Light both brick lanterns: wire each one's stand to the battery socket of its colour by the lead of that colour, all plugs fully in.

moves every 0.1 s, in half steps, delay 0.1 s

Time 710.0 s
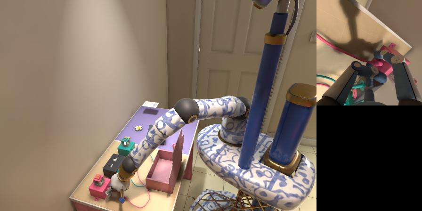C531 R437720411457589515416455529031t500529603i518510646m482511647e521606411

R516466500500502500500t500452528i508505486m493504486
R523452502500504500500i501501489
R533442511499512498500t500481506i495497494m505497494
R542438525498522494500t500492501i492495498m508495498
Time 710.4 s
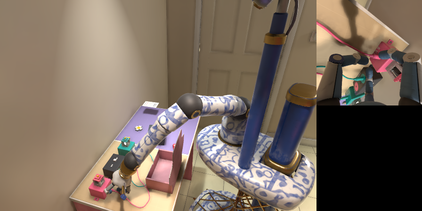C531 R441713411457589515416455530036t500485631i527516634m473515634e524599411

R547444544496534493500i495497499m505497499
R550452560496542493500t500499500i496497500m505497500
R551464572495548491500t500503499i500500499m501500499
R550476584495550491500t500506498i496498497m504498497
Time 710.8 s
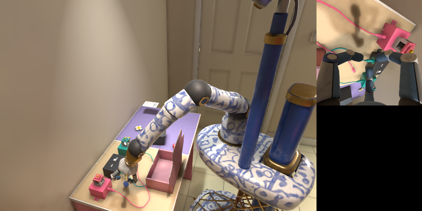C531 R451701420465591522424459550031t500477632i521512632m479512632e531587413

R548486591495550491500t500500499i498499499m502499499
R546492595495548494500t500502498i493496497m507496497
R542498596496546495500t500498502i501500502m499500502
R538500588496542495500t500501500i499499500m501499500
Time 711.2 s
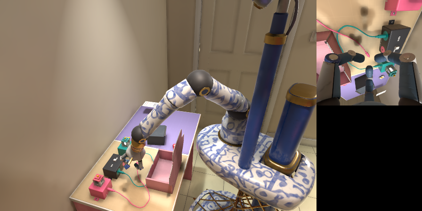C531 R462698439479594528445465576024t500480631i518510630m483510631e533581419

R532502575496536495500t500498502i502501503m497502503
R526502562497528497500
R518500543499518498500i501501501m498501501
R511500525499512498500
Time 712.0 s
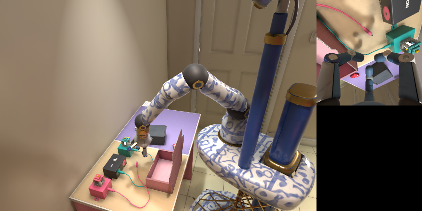C531 R471698459491595529472469591027t500479633i518511632m482511632e530579427

Rt500511506
Rt500514502
Rt500521493
Rt500524485
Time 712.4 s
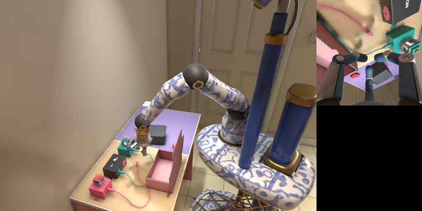C531 R470698459491595529472469591019t500490636i518511632m482511632e530579427

Rt500522484
Rt500520482
Rt500517480
Rt500514483
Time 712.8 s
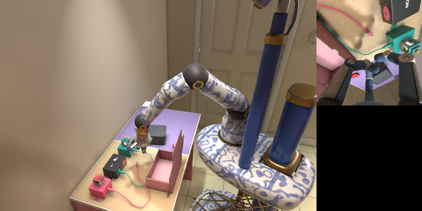C531 R470698459491595529472469591024t500517615i518511632m482511632e530579427

hold
hold
R496508498
R490518495
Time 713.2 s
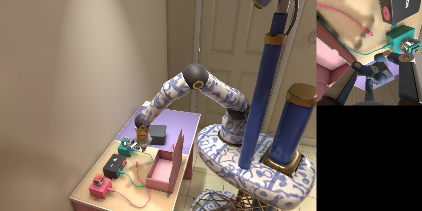C531 R470698459491595529472469591031t500528602i518511632m482511632e530579427

R482534491t500500501
R477548488
R473554486500502500500
R473552486
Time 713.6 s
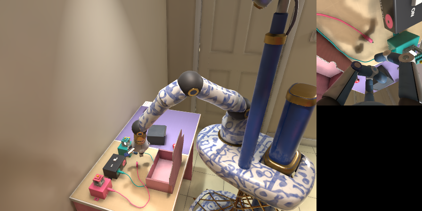C531 R466707457492595530472469591031t500528602i518511632m482511632e526585425

R479540491
R488524495
R496510498
hold
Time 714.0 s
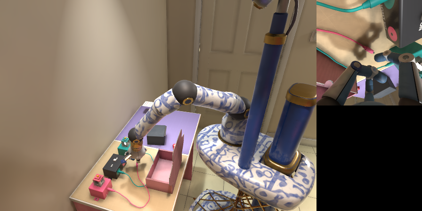C531 R462714455492595530473469591031t500528603i518511632m481511632e521593424

R500500500
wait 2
R500506497
R499516493
R498530488
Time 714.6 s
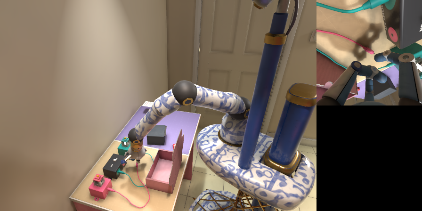C531 R462715455492595530473469591031t500528603i518511632m481511632e520594424

R497540487498502501500
R497542487
R498534491
R500522494
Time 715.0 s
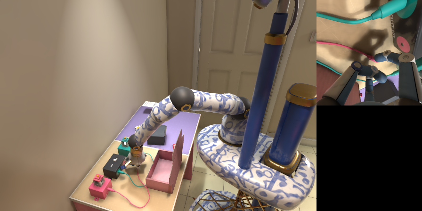C531 R462723452492595529474469592031t500528603i518511632m481511632e518600422

R502512499
R500504500
hold
R500500500
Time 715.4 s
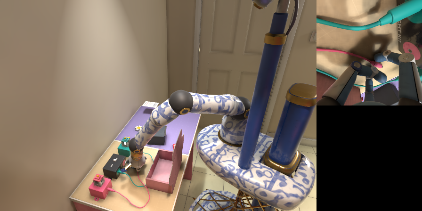C531 R461726452491595529474470592031t500528603i518511632m481511632e517603422

hold
Ri492495502m508495502
hold
Ri489494497m511494497
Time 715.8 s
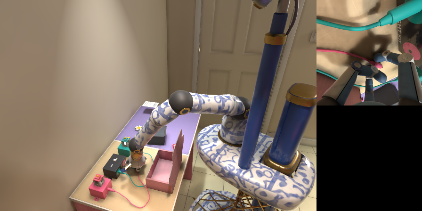C531 R461726452491595529474470592027t500528603i515509634m484509634e517603422

Ri487493492m513493492
Ri487492490m513493490
Ri487493489m514493489
Rt500500498i486496488m515496487
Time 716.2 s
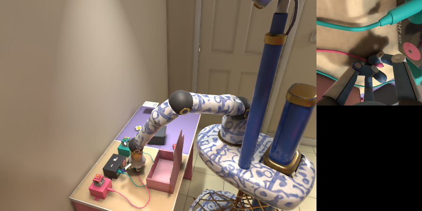C531 R461726452491595529474470592014t500528603i508501631m491501631e517603422

Ri486498489m514498489
Ri486499490
hold
hold
R501488502500498500500
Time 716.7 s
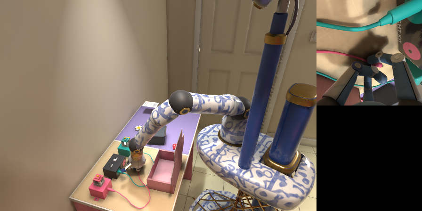C531 R461726452491595529474470592014t500528601i508500629m492500629e517603422

R501474502500494500500
R501458502500486500500
R503444500502478499500
R503434500500470500500
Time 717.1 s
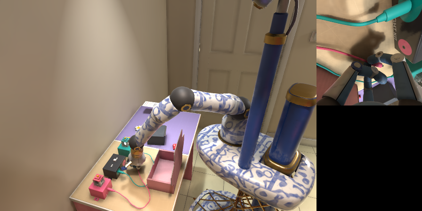C531 R462721452490595529469470590014t500528601i508500629m492500629e519598422

R503436503500464500500
R504444507500456500500
R505456506499452498500
R504460507500450497500
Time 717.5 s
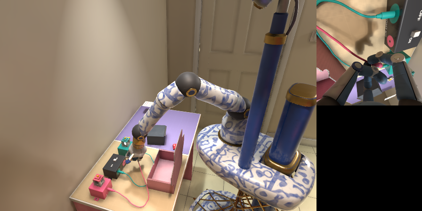C531 R462708452482595525446470578014t500528601i508500629m492500629e524585428

R504462507500450497500
R504464507499450498500
R504464507499452498500
R502468509499458498500
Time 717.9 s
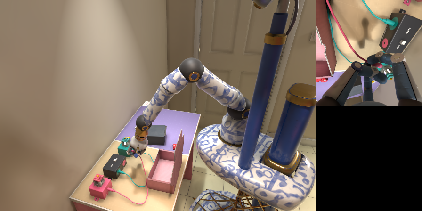C531 R463700453476596516420471552014t500528601i508500629m492500629e529575439

R502476506500464497500
R501484504500474497500
R501488502499486498500
R501494502499494498500
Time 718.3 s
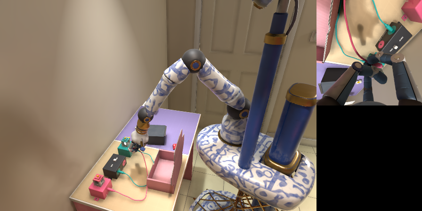C531 R463694454473596509408472529014t500528601i508500629m492500629e532571449

hold
hold
R499508498
R499518496499500498500
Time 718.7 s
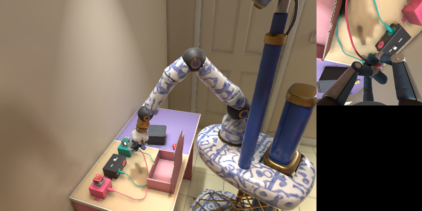C531 R463693454474596508407473527014t500528601i508500629m492500629e532570450

R497532490498500494500
R494546487497500490500
R494560484497500487500
R493566482495498488500
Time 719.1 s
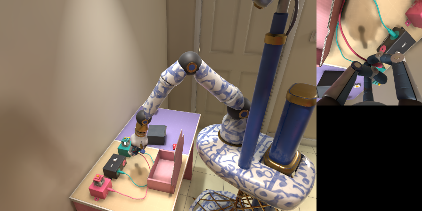C531 R462700452478597506406477527014t500528601i508500629m492500629e527575450

R490564488497498490500
R486554493498500494500
R486540496499500496500
R487528500
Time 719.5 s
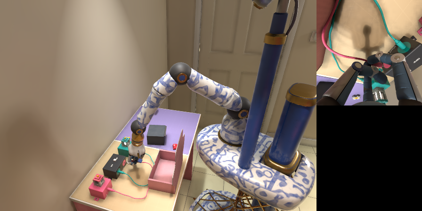C531 R460714450486599504405485527014t500528601i508500629m492500629e518587451

R490516503
R493510504
hold
hold
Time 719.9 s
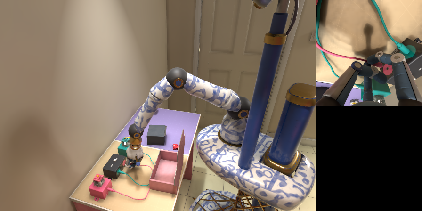C531 R458719450487599504405487527014t500528601i508500629m492500629e516591451

hold
hold
R496498501500502503500
R491498502501506504500
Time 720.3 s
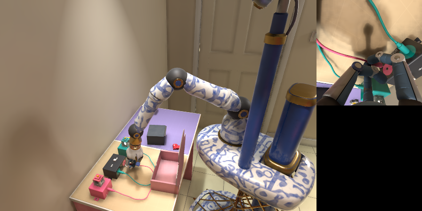C531 R458719450487599504405486527014t500528601i508500629m492500629e515591451

R488498502502508506500
R486500502502506506500
R488502505501504504500
R492506509
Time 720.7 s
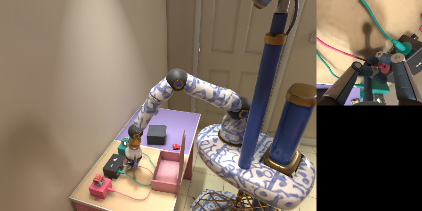C531 R455718450483598506406482531014t500528601i508500629m492500629e515592449

R494506508
R495506507
R494504505
R493502504
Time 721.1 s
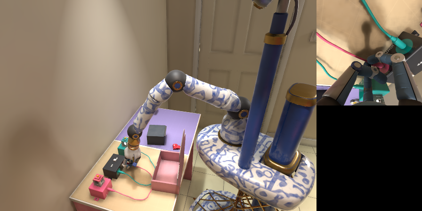C531 R454720452483598506407482532014t500528601i508499629m492500629e514593450

R491498502
R488496502
R488496502
R491496502
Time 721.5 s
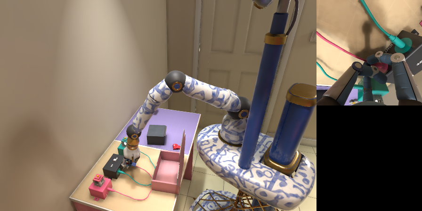C531 R452720452483598506407482532014t500528601i508498628m492498628e514594451

hold
hold
hold
R494500502501500504500
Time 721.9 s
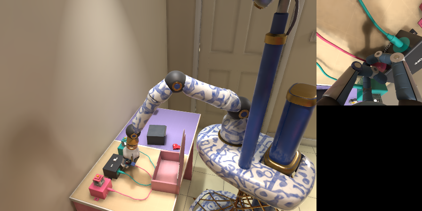C531 R452719452483598506407482532015t500528601i508497628m492497628e514594451

R491500502503500510500
R490500503506500516500
R485502504505500519500
R484502506507500520500
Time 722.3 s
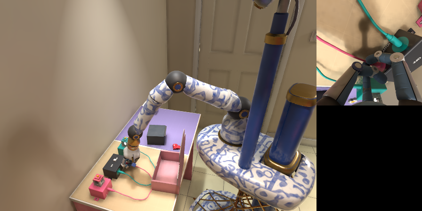C531 R451720453476597508408475531015t500528601i508496627m492496628e515593447

R485500504508500522500
R484498503508500522500
R481500505508500522500
R481500505505500519500
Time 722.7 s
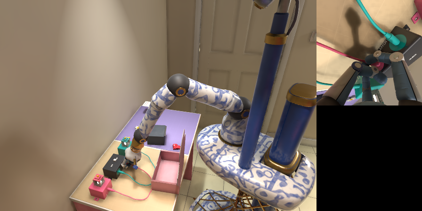C531 R449720453462592513413460529016t500528601i508494626m491494627e516593438

R483500504504500515500t500500502
hold
hold
R491498502
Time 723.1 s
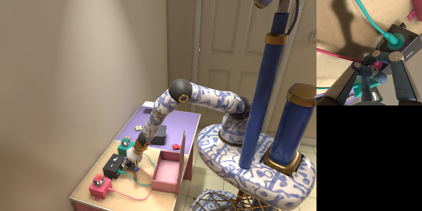C531 R448720454453587516417451528018t500528602i508492625m491492625e517595431

R499498498499500498500t500500498
R509498495496500495500
R515498493498500494500
R513500494499500496500
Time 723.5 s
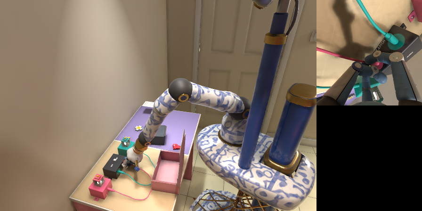C531 R450720453455588515417452528015t500528601i508496627m491496627e517594431

R512500495
R509500498499500498500
R506498498
hold
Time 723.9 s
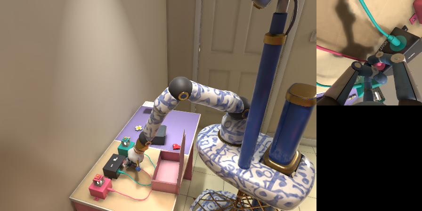C531 R451720453456589514416454529014t500528601i508501630m491501630e518593432

hold
Rt500500502i507504507m493504507
Rt500499500i515510510m485510510
Rt500500499i515512509m485512509
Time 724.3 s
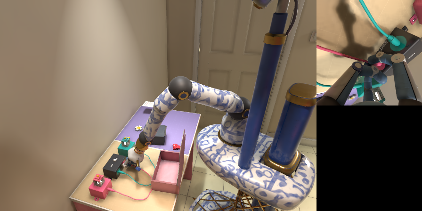C531 R452720452457589514416454529014t500528601i508501631m491501631e518593432

Rt500500499i515511508m485512508
Ri501503505m499503505
Ri495498503m506498503
Rt500500501i493497502m508496502
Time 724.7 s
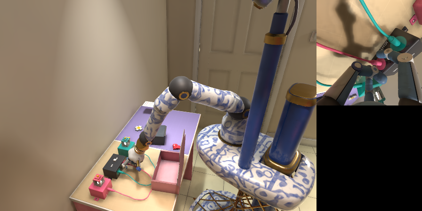C531 R452720452457589514416454529040t500528601i525513642m475514642e518593432

Rt500500502i496498503m504498503
hold
hold
R503492500t500477520i505503487m495503487
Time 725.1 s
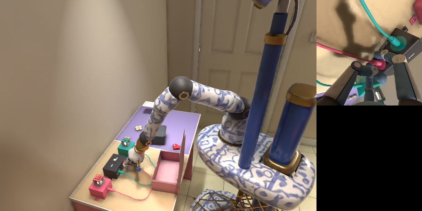C531 R452720452457589514416454529031t500528602i519510646m481511646e518593432

R506484498t500449529i506504487
R513470494t500452523i506504489
R520458493500500497500t500466511m496503496
R529446488499500493500
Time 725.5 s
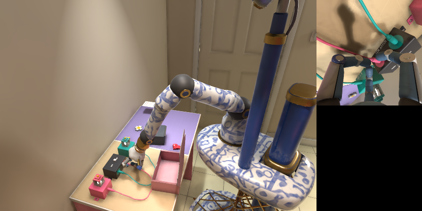C531 R453716452457589514416454529027t500487629i522513634m478512634e520590432

R539442481497498490500
R549446474493496482500t500497502
R556448471492494475500t500499501
R561456467493494470500
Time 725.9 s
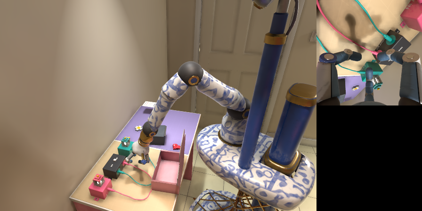C531 R462705447464592511412462528039t500473632i524514633m476514632e528577435

R566460460490492464500
R566466460490492464500
R566466463489494465500
R554472468491494468500
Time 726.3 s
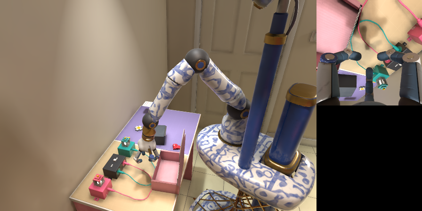C531 R477696439486599504404485525040t500472633i524514633m476514632e535569444

R542478475494494474500
R529486481495496481500
R518492487497498490500
R509496495498500494500
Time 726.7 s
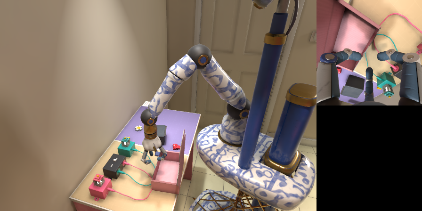C531 R487691433504600499402504522040t500472633i524514633m476514632e537567447

hold
R500500500
hold
R501502502
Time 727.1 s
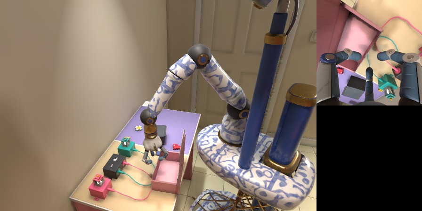C531 R488690433507600498403507521040t500472633i524514633m476514632e537567447

R502512509
R503524516
R506546529
R507564539
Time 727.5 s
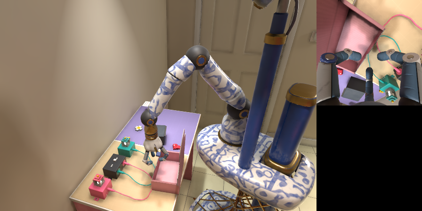C531 R489694435507600498403507521040t500472633i524514633m476514632e535568448

R505570537
R506568529
R506562516
R502554506
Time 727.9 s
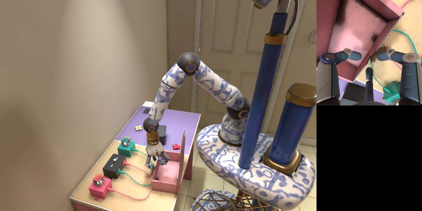C531 R490709442507600498403508521040t500472633i524514633m476514632e527575451

R498540501
R500526500
R500512500
R500502500
